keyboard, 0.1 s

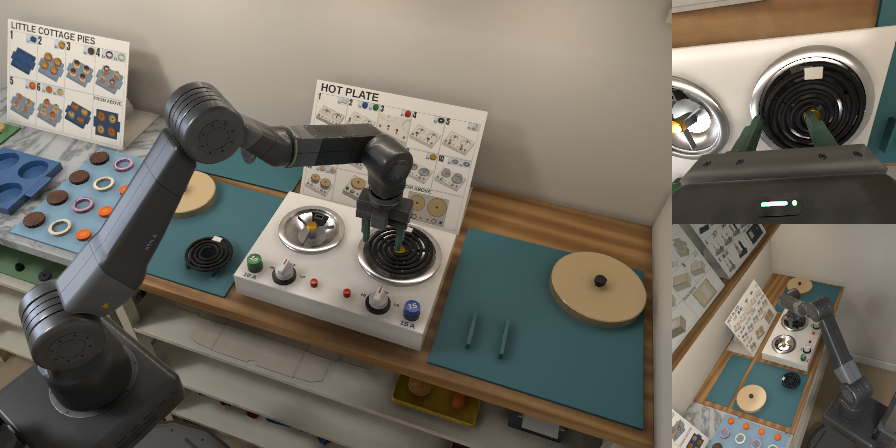R 94 920 869, 0 100 1, 93 0 -36, 62. Base. Camera 1019, -1 71 71, 100 1 0

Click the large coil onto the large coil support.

> z15
